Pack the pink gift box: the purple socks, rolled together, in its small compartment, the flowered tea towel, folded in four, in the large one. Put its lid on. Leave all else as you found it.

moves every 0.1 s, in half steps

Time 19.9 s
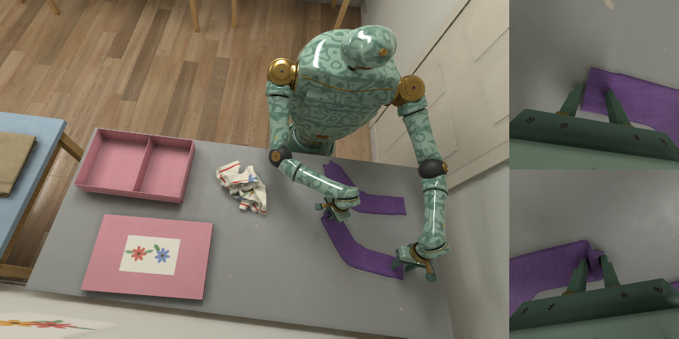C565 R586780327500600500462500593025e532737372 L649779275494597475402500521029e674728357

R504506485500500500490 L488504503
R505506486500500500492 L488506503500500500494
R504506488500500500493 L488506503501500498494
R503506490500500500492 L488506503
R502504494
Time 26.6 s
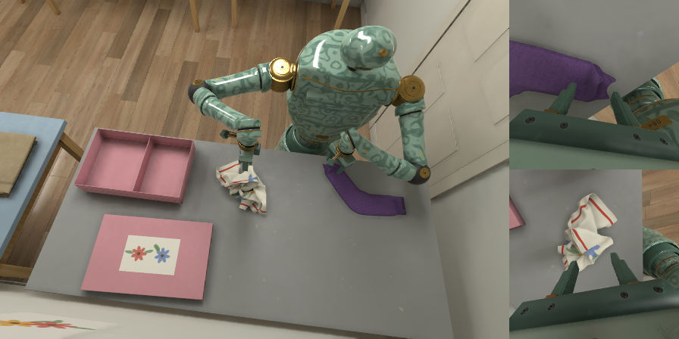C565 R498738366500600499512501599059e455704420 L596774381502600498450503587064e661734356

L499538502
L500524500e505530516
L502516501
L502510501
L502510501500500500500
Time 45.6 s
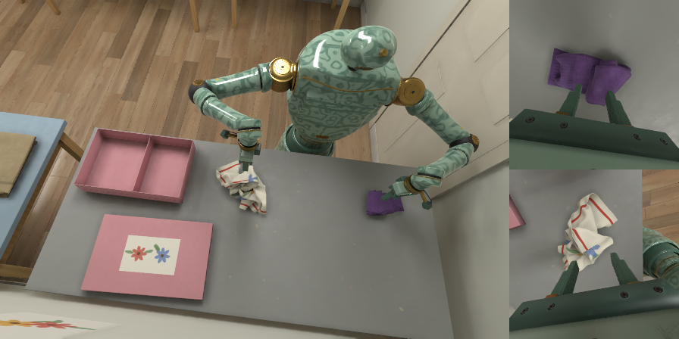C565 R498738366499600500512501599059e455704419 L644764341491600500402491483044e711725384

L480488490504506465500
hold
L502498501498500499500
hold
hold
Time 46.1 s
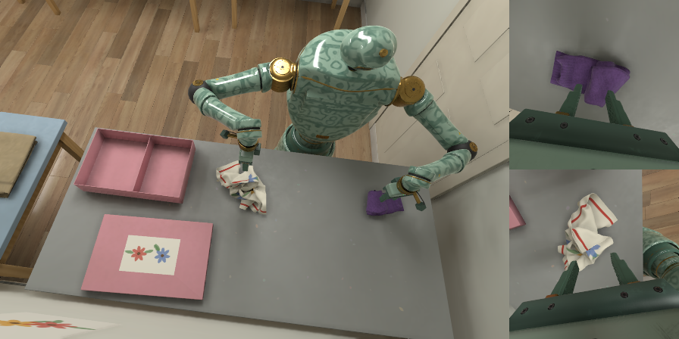C565 R498738366500600499512501599059e455704420 L643763340500600500401500483044e705723375

L468514503501522476500
L439526504499544452500
L441532498500550444500e395462407
L467534497498540453500e417454434
L493540500499524472500e453484469
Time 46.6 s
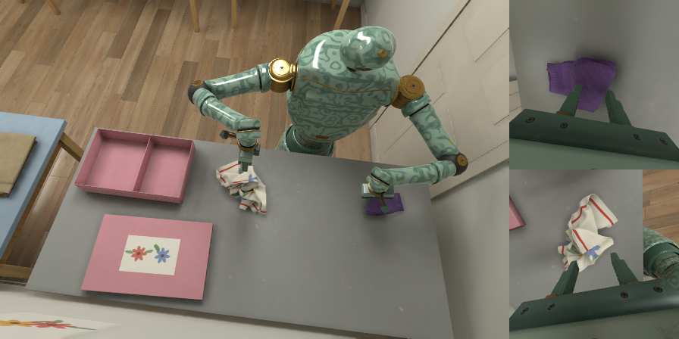C565 R498738366500600500512500599059e455704419 L633771340536593494408536515044e686717359

L500542503500510490497
L502534501500502500497
L502518501499500502492
L504508501
L508504499500500500490
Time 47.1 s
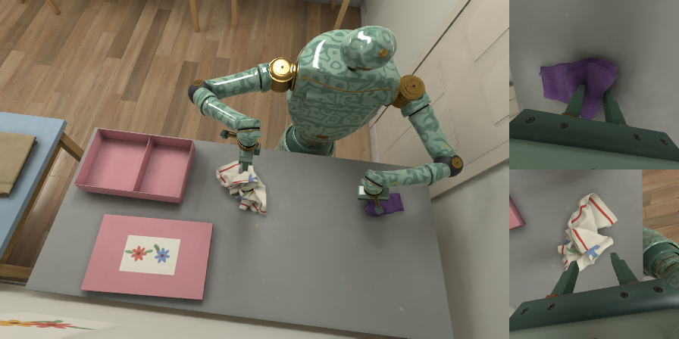C565 R498738366500600499512501599059e455704420 L634777340537593493409538517024e684721359

L511504498500500500490
L514506498500500500490
L516506499500500500490
L513504500500500500493
L507504500500500500492
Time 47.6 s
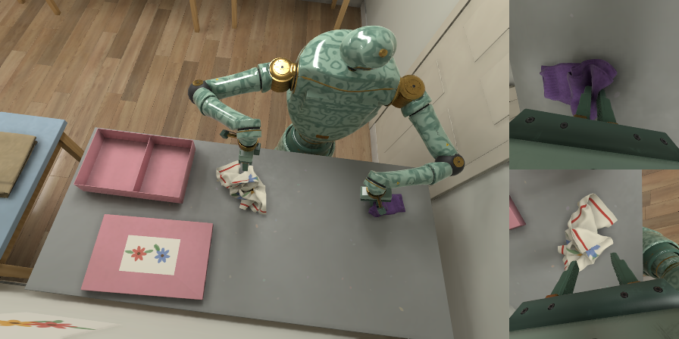C565 R498738366500600499512501599059e455704420 L636777340537593493409538517011e686721360

L504504501500500500494
L503504500500500500494
L503504500500500500495
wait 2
L509482502506496532500
L516458502511492564500
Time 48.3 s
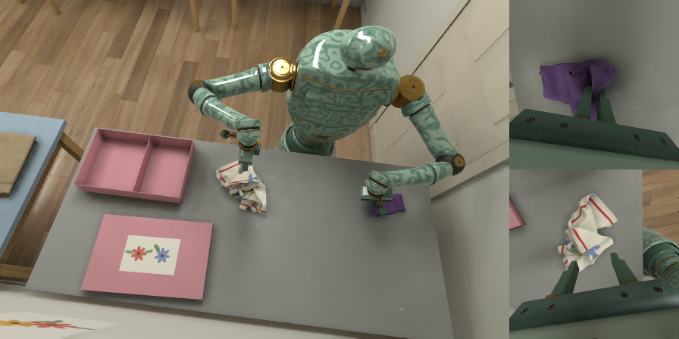C565 R498738366500600500512501599059e455704420 L637776340530595495406531517010e690722363

L528450503512490583500
L530454503510490586500e610508617
L538462504507488586500e601496628
L546472502505488582500
L554488501501488574500
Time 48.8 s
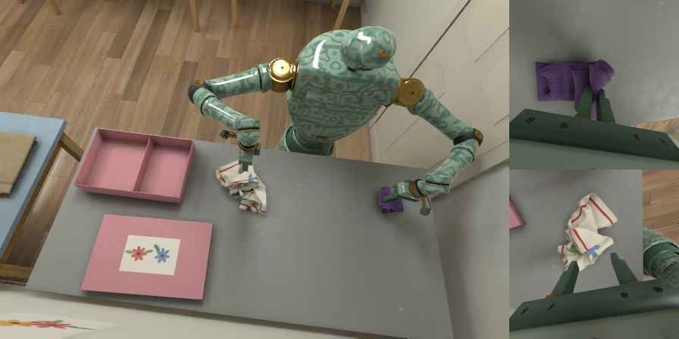C565 R498738366500600499512501599059e455704420 L645766341459591504409458507010e717722392

L556504502500486563500
L553516503499486547500
L546524502499490534500
L539532502497492523500
L533536503498492516508
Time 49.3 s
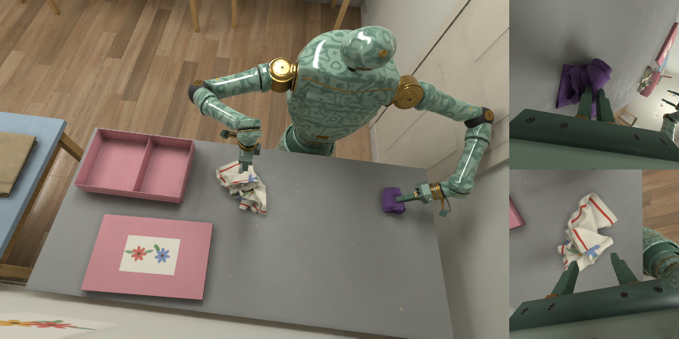C565 R498738366500600499512501599059e455704420 L658771342426567498433426499009e725713407

L523526503500494510500
L513512503500498507513
L504502501500500503500
L506496502
L519478502
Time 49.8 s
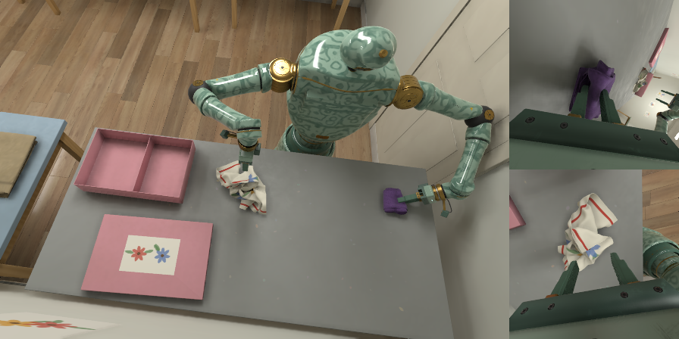C565 R498738366500600499512501599059e455704419 L661774342422563496437422497022e725712408

L533460503501500496522
L528450503502500474500
L509448504505500451530
L486448505505498434500
L475448503507498428531
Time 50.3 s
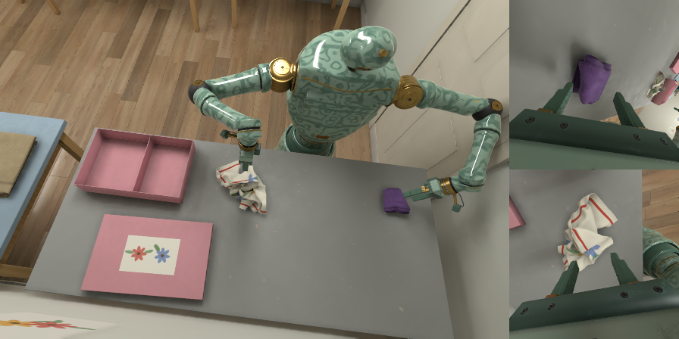C565 R498738366500600499512501599059e455704419 L665763343445583499417445495075e726705409

L466448499506496429500
L456448494503496437500
L446446494502498441500
L454452495504500452500
L474472495501500473500
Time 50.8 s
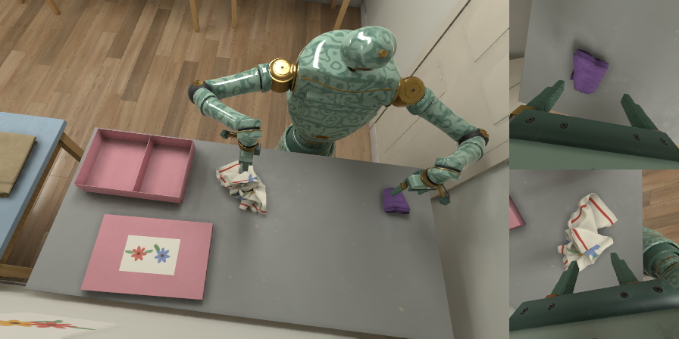C565 R498738366500600500512501599059e455704419 L655749342496600500400496491105e713716382

hold
hold
hold
hold
B501498499
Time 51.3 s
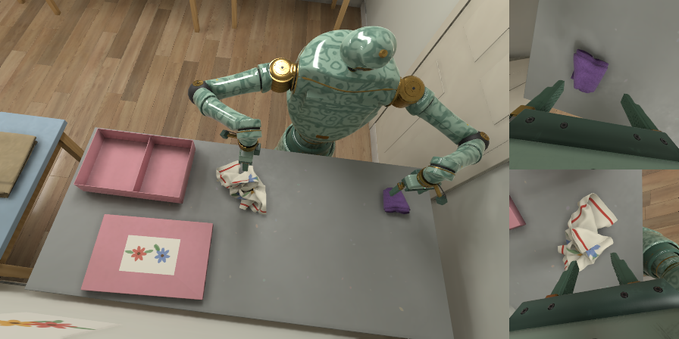C565 R498738366500600499512501599059e455704419 L654748341500600500400500491105e711715380

B502491496
B504481491
B506470486
B508461481
B509452477
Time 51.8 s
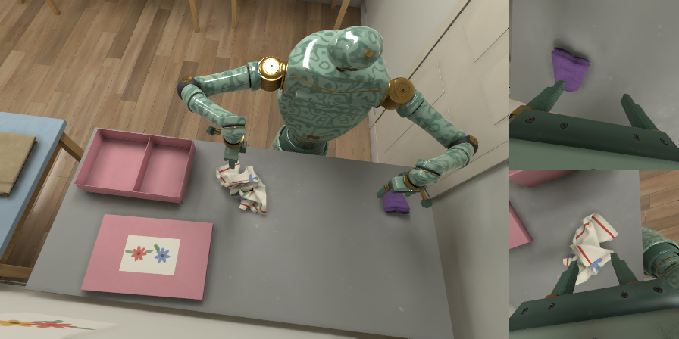C565 R483738369499600500516501599059e441704424 L637748338500600500400500495105e696715375

B510445474
B511439471
B512434469
B513431468
B513430467
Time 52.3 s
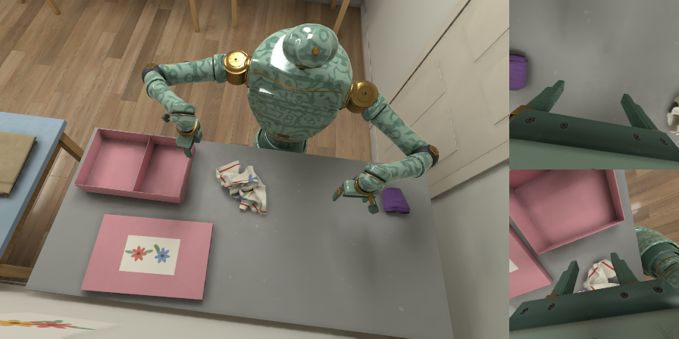C565 R441738380500600500526501596059e406704439 L592748333500600500400500506105e654715363

B513431467
B512433468
B511437470
B511442473
B510450476
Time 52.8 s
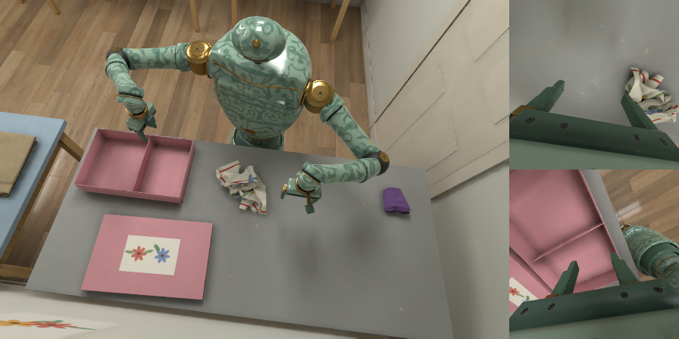C565 R399738397500600499537501593059e371704459 L543748334500600500401500517105e609715356

B508458480
B506468485
B505477490
B503488494
hold
